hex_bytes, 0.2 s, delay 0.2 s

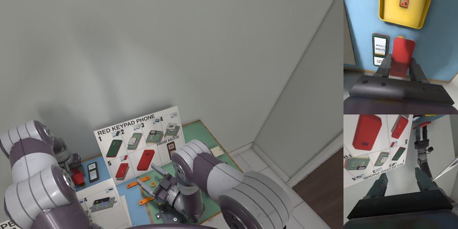R -101 644 315, -81 0 59, -59 -1 -81, 75. L -472 775 384, -1 100 0, -90 -1 -44, 48. Base. Camera 831, 0 69 72, 100 0 0

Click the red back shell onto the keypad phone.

8018028048008008003387F978188780080080096E800800800
